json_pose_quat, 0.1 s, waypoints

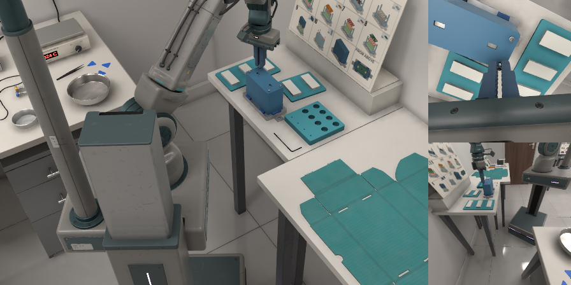R 497 -284 924, 0 -1 -100, 53 85 0, 5. Base. Camera -835 -232 1899, 71 6 -70, 2 -100 -6
{"arm": {"position": [0.497, -0.284, 0.924], "rotation": [0.001, 0.275, 0.962, -0.002], "gripper": 0.005}, "base": [0.000, 0.000, 0.000]}

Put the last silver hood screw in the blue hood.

{"arm": {"position": [0.497, -0.284, 0.922], "rotation": [0.002, 0.277, 0.961, 0.003], "gripper": 0.000}}
